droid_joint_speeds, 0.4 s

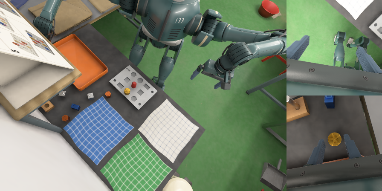R joints 105 85 -109 96 -110 64 45, 485 -546 53, 43 -24 -87, -48 -88 0, 44. L joints 149 58 -123 114 -56 97 -131, 356 270 237, 0 0 -100, 0 -100 0, 110. Torso joints 255. Base. Camera 769 12 800, -39 2 -92, -33 93 16

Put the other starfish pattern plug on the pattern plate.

[-0.10, -0.04, -0.04, -0.06, -0.03, -0.14, 0.03, 0.60, 0.00, 0.00, 0.00, 0.00, 0.00, 0.00, 0.00, 0.00, 0.000, 0.000, 0.000, 0.000]
